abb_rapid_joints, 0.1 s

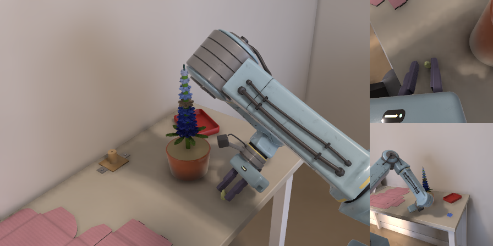R joints -6 59 -49 124 55 110 -28, 478 -77 24, 33 70 -64, 91 -42 1, 26. Torso joints 430. Camera 64 521 665, 56 -64 -53, -77 -64 -4
MoveAbsJ [-6.0,59.3,-48.9,124.0,55.1,110.5,-27.9], vmax, fine, tool0;
g_MoveTo 26.0;
Set_torso [430.0];

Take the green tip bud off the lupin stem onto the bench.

MoveAbsJ [-7.1,54.7,-51.6,122.3,51.4,110.6,-22.8], vmax, fine, tool0;
g_MoveTo 33.7;
